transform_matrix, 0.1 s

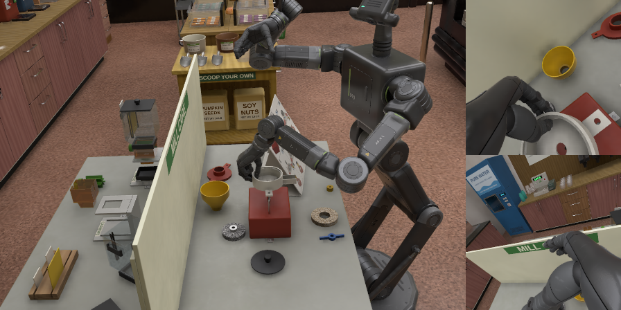R 453 -38 625, 39 76 -51, 88 -47 -2, 96, tips 15 -12 123, 21 106 124, 4 106 125, -13 107 122, -28 104 102. L 509 45 195, -15 6 -99, -88 44 16, 2, tips 14 -36 124, 23 -52 126, 5 -54 125, -10 -43 56, -22 -42 51. Base. Camera 971 1421 1133, -24 -83 -50, -95 31 -7
right matrix: 0.253 0.884 0.394 0.453 0.447 -0.468 0.762 -0.038 0.858 -0.017 -0.513 0.625; gripper: 0.096; thumb: 0.015 -0.012 0.123; index: 0.021 0.106 0.124; middle: 0.004 0.106 0.125; ring: -0.013 0.107 0.122; little: -0.028 0.104 0.102
left matrix: -0.447 -0.882 -0.151 0.509 -0.894 0.443 0.064 0.045 0.011 0.163 -0.987 0.195; gripper: 0.002; thumb: 0.014 -0.036 0.124; index: 0.023 -0.052 0.126; middle: 0.005 -0.054 0.125; ring: -0.010 -0.043 0.056; little: -0.022 -0.042 0.051
base: 0.000 0.000 0.000

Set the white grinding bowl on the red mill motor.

right matrix: 0.252 0.884 0.394 0.453 0.448 -0.468 0.762 -0.038 0.858 -0.016 -0.514 0.625
left matrix: -0.470 -0.868 -0.162 0.507 -0.882 0.469 0.042 0.046 0.040 0.163 -0.986 0.190; gripper: 0.000; thumb: 0.018 -0.059 0.115; index: 0.020 -0.039 0.120; middle: 0.005 -0.043 0.119; ring: -0.011 -0.043 0.056; little: -0.021 -0.041 0.051
